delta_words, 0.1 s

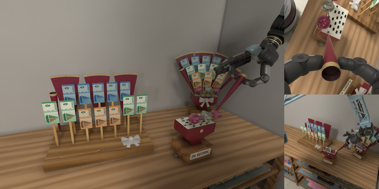R 416 152 640, -57 81 -11, -59 -32 74, 21, tips 0 -25 157, 30 97 176, 0 19 159, -30 104 173. Base. Camera 490, 1 33 94, 100 -3 0

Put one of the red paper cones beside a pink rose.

R left 5 down 7 near 1 tipaway 0 close 15t500505498i500500500m500492497r500504497 B500500500
